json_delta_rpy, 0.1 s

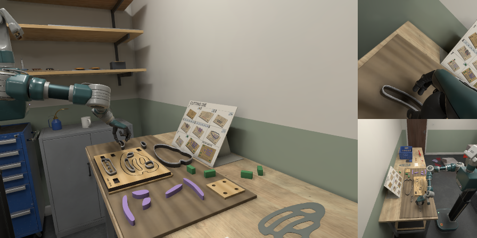R 543 90 53, 1 -1 -100, 99 -11 1, 37, tips 15 21 124, 24 72 126, 7 73 125, -10 41 66, -22 39 60. Base. Camera 252 -1223 416, 46 87 -19, 88 -47 -5

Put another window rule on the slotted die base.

{"arm": {"position": {"x": -0.3, "y": 0.1, "z": -4.3}}}
